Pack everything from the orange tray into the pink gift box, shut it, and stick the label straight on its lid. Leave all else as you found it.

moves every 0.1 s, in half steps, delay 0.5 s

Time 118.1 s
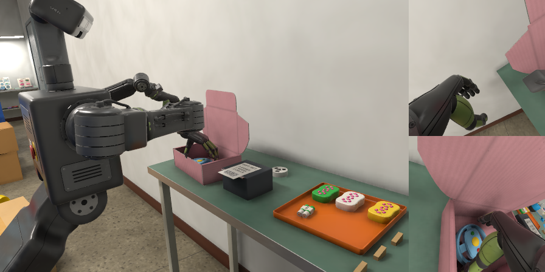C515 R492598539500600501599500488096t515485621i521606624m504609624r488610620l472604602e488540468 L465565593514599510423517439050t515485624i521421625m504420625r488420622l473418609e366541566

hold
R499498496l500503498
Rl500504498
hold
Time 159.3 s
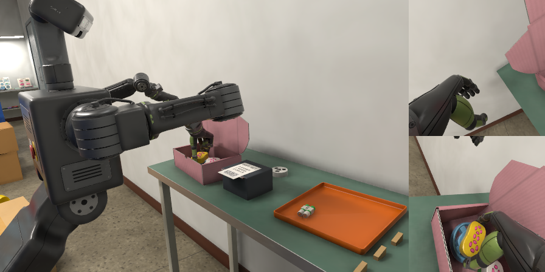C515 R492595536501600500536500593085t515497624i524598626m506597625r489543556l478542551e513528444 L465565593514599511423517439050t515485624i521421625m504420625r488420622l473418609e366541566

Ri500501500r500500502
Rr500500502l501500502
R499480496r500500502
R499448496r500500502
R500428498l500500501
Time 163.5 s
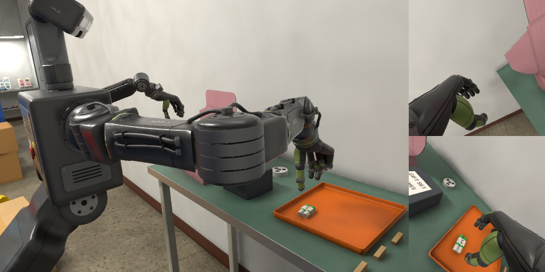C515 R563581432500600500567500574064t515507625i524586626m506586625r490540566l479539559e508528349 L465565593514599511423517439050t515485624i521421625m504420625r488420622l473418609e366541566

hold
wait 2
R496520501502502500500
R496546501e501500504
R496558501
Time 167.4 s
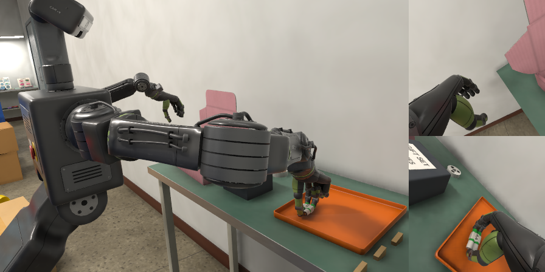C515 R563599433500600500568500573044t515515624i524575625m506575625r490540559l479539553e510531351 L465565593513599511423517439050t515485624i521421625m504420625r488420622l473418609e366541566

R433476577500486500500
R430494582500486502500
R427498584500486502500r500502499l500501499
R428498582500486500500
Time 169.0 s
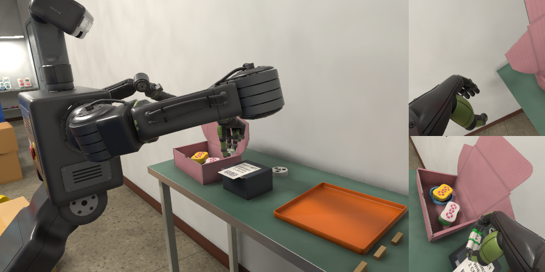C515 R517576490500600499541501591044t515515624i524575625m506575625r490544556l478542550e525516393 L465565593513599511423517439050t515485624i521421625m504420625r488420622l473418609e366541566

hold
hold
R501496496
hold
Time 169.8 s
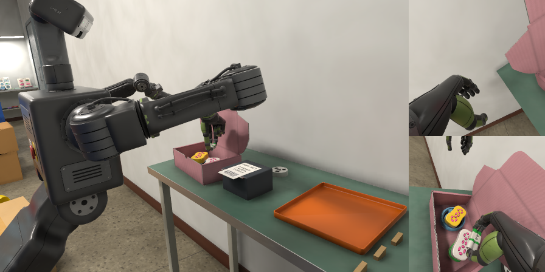C515 R503578516500600500528500596044t515515624i524575625m506575625r490544556l478542550e523517420 L465565593514599511423517439050t515485624i521421625m504420625r488420622l473418609e366541566

R499536496
R499516496
hold
hold
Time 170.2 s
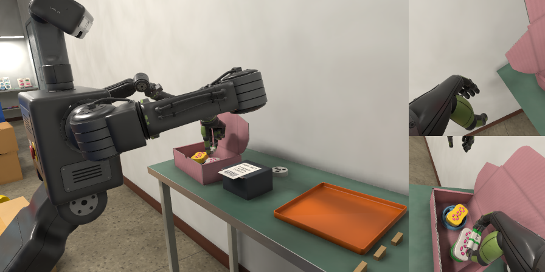C515 R503581516500600500528500596044t515515624i524575625m506575625r490544556l478542550e523519421 L465565593514599510423517439050t515485624i521421625m504420625r488420622l473418609e366541566

hold
hold
hold
R501496496
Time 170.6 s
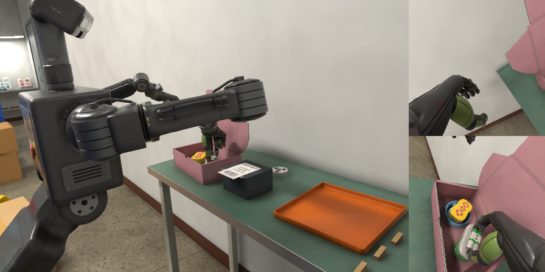C515 R503589515500600500528500596044t515515624i524575625m506575625r490544556l478542550e524524421 L465565593514599510423517439050t515485624i521421625m504420625r488420622l473418609e366541566

hold
R501498496
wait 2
Rt501517498i499492499m500491498
Rt500506500i500497500m500497500
Rt500499500i500501500m500501500
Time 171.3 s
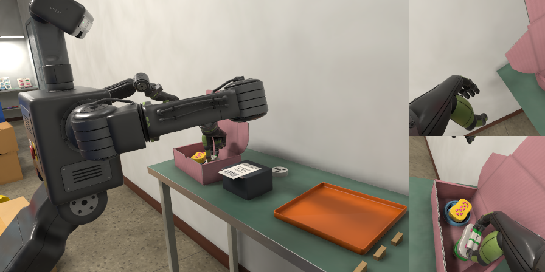C515 R503589515500600500528500596044t515515624i524575625m506575625r490544556l478542550e524524421 L465565593514599511423517439050t515485624i521421625m504420625r488420622l473418609e366541566

Rt500497500i500503500m500503500
Rt500496500i500505500m500505500
Rt500487500i500515500m500515500r500498504l500498504
Rt500490500i500513500m500512500r500499503l500499503
Rt500494500i500508500r500498506l501498506
Rr500499503l501499503
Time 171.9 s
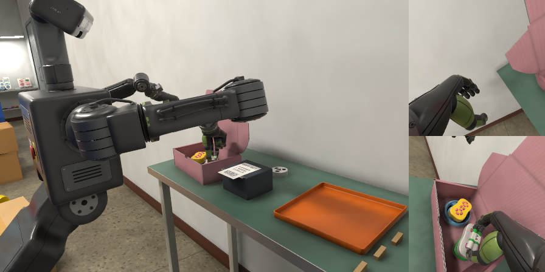C515 R503589515500600500528500596048t515513625i524576626m506576626r490544556l478542550e524524421 L465565593514599511423517439050t515485624i521421625m504420625r488420622l473418609e366541566

hold
Rr500500502l500500502
Rl500500503
Rr500500502l500500502
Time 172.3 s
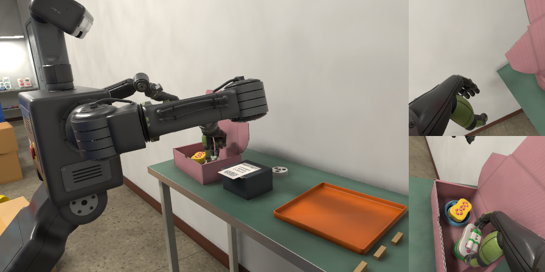C515 R503589515500600500528500596072t515503625i524590626m506589626r490542559l478540553e524524421 L465565593514599511423517439050t515485624i521421625m504420625r488420622l473418609e366541566

R500494498r500500502l501500502
R498472498
R498448498r500500502e497466497
R498442498r500499501e497464495
R498452498r500499501e497472497
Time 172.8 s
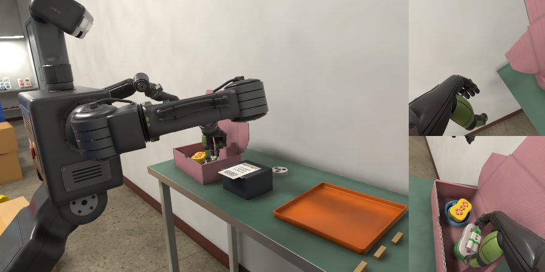C515 R503589515500600500528500596072t515503625i524590626m506590625r490541563l478539558e524524421 L465565593514599511423517439050t515485624i521421625m504420625r488420622l473418609e366541566

R500472498
R500490498
hold
hold
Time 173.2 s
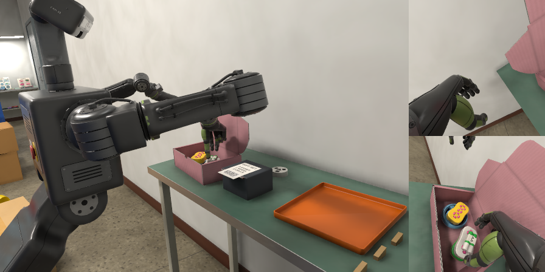C515 R503582515500600500528500596072t515503625i524590626m506590625r490541565l479539560e524521420 L465565593514599510423517439050t515485624i521421625m504420625r488420622l473418609e366541566

hold
R499488496e500492500 L498488498e502494500
R499474496e500476500 L498472498e502480500
R500458498e500462502 L501458496e502464500
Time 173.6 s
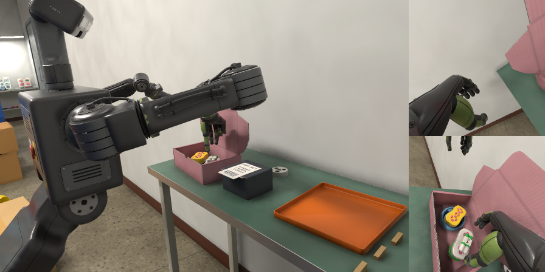C515 R503577515500600500528500596072t515503625i524590626m506590625r490540566l479539560e523517420 L465565593514599510423517439050t515485624i521421625m504420625r488420622l473418609e366541566

R500448498e500454502 L501448496e504456501
R500444498e500452502 L500444498e504454501
R498450498e500454502 L498450498e502454500
R498456498e500456502 L499452496e500456500
R499458496e500458502 L499454496e500458500
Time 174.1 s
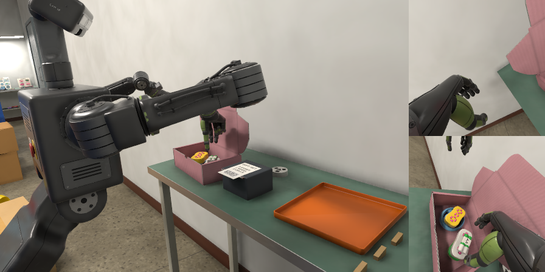C515 R503575515500600500528500596072t515503625i524590626m506590625r490540566l479539560e523514420 L465562593514599510423517439050t515485624i521421625m504420625r488420622l473418609e366539566

R499460496e500460502 L500458498e500458500
R499470496e502466502 L500470498e498462500
R500486498 L498486498
hold
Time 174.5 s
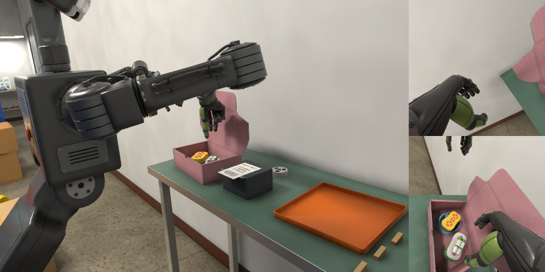C515 R503563515500600500528500596072t515503625i524590626m506590625r490540566l479539560e523504420 L465551593514599511423517439050t515485624i521421625m504420625r488420622l473418609e366529566

hold
hold
L499494496
R497496495
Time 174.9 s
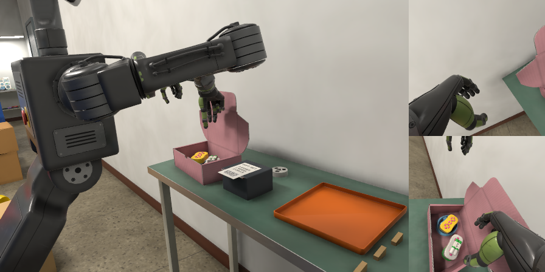C515 R503555515500600500528500596072t515503625i524590626m506590625r490540566l479539560e523495420 L465543593514599511423517439050t515485624i521421625m504420625r488420622l473418609e366520566

R487496487
R474496480
R470498477
R476498480
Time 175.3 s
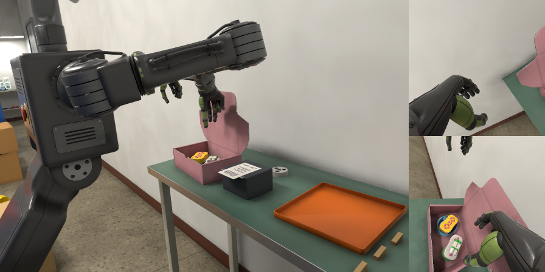C515 R503556515500600500528500596072t515503625i524590626m506590625r490540566l479539560e523495420 L465543593514599510423517439050t515485624i521421625m504420625r488420622l473418609e366519566

R487498487
hold
hold
hold
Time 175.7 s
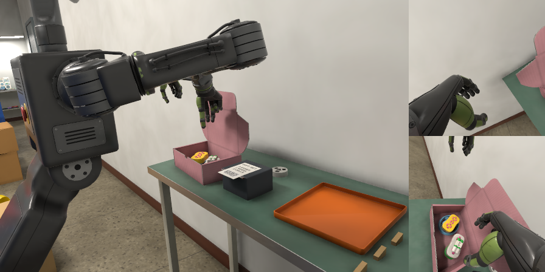C515 R500555513500600500528500596072t515503625i524590626m506590625r490540566l479539560e523494419 L465543593514599511423517439050t515485624i521421625m504420625r488420622l473418609e366519566

R498498498 B499503499
B495513495
B490526489
B486537484
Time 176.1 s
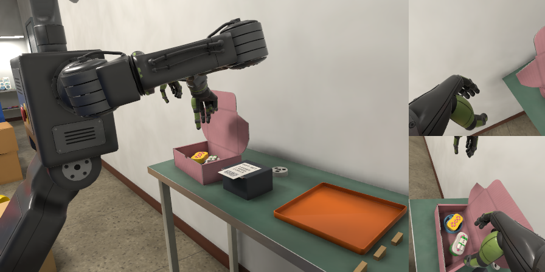C515 R497555511500600500528500596072t515503625i524590626m506590625r490540566l479539560e524494418 L465543593514599511423517439050t515485624i521421625m504420625r488420622l473418609e366519566

B484546481
B482550480
B482549479
B484543481
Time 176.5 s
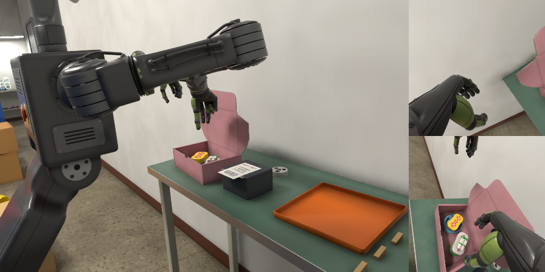C515 R496556511499600500529500596072t515503625i524590626m506590625r490540566l479539560e522494419 L465543593513599511422517439050t515485624i521421625m504420625r488420622l473418609e364519568

B488534485
B492521491
B497508497
hold
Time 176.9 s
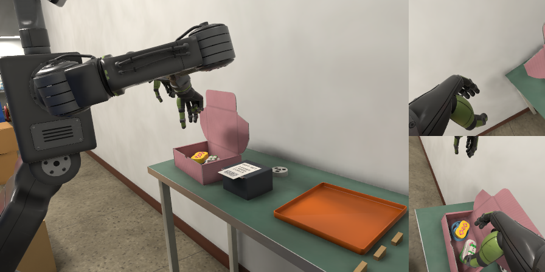C515 R485555517500600500533500594072t515503625i524590626m506590625r490540566l479539560e504494424 L457543601514598510420517443050t515485624i521421625m504420625r488420622l473418609e355519581

hold
hold
hold
hold
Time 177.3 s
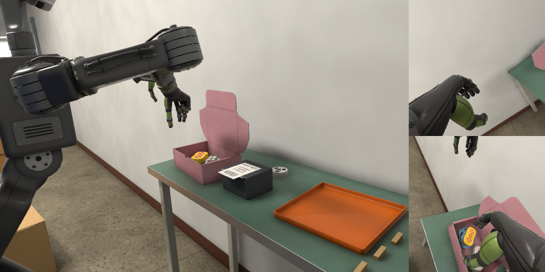C515 R473555525500600500538500592072t515503625i524590626m506590625r490540566l479539560e490494428 L450543610515599509417517447050t515485624i521421625m504420625r488420622l473418609e349519593

hold
hold
hold
hold
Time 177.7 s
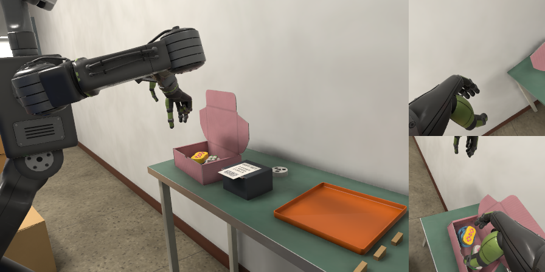C515 R474556523499600500538500592072t515503625i524590626m506590625r490540566l479539560e490494429 L451543608514599509416517448050t515485624i521421625m504420625r488420622l473418609e349519593

hold
Rt500499500i499502500m500501500r500500501
Rt500494500i499508500m499505500r499499514l500499504
Rt500489499i498509500m498511500r498511539l501500525
